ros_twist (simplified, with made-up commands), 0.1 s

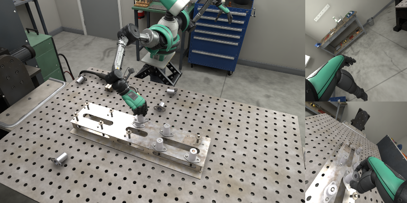R 186 -773 199, 5 9 -99, 99 -16 3, 16, tips 16 25 124, 16 67 126, 7 45 63, -10 43 56, -22 42 51. L 368 468 260, 0 0 -100, -100 0 0, 96, tips 15 12 123, 21 -106 124, 4 -106 125, -13 -107 122, -28 -104 102. Base. Camera 541 -1453 916, -30 70 -64, 92 39 0

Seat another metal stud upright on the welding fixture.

right_twist: {linear: {x: -0.057, y: -0.101, z: 0.012}, angular: {x: -0.09, y: 0.05, z: -0.70}}
right_gripper: {position: 0.001}
right_thumb: {thumb_x: 0.000, thumb_y: 0.000, thumb_z: 0.000}
right_index: {index_x: 0.000, index_y: 0.000, index_z: 0.000}
right_middle: {middle_x: 0.000, middle_y: 0.000, middle_z: 0.000}
right_ring: {ring_x: 0.000, ring_y: 0.000, ring_z: 0.000}
right_little: {little_x: 0.000, little_y: 0.000, little_z: 0.000}
left_twist: {linear: {x: 0.000, y: 0.000, z: 0.000}, angular: {x: 0.00, y: 0.00, z: 0.00}}
left_gripper: {position: 0.096}
left_thumb: {thumb_x: 0.000, thumb_y: 0.000, thumb_z: 0.000}
left_index: {index_x: 0.000, index_y: 0.000, index_z: 0.000}
left_middle: {middle_x: 0.000, middle_y: 0.000, middle_z: 0.000}
left_ring: {ring_x: 0.000, ring_y: 0.000, ring_z: 0.000}
left_little: {little_x: 0.000, little_y: 0.000, little_z: 0.000}
cmd_vel: {linear: {x: 0.000, y: 0.000}, angular: {z: 0.00}}
